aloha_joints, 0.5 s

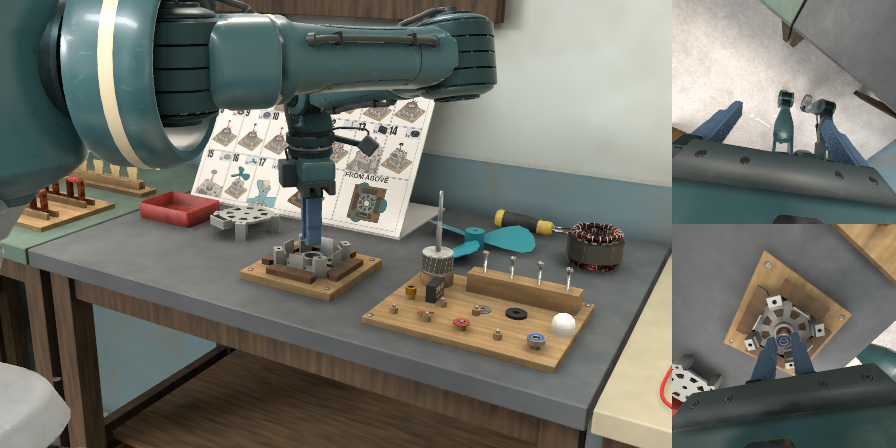R joints 89 52 -104 99 -94 76 -67, 465 -261 63, 0 -1 -100, -91 -42 1, 21. L joints 107 58 -87 131 -72 97 -105, 320 200 245, 0 0 -100, 0 -100 0, 110. Torso joints 382. Base. Camera -569 -489 435, 93 17 -32, 19 -98 1
[1.868, 1.014, -1.521, 2.293, -1.252, 1.691, -1.839, 1.00, 1.548, 0.904, -1.811, 1.735, -1.637, 1.328, -1.167, 0.19, 0.382, 0.000, 0.000, 0.000]

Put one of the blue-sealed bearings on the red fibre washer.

[1.867, 1.014, -1.521, 2.293, -1.252, 1.691, -1.839, 1.00, 1.534, 0.901, -1.815, 1.727, -1.646, 1.314, -1.170, 0.16, 0.382, 0.000, 0.000, 0.000]
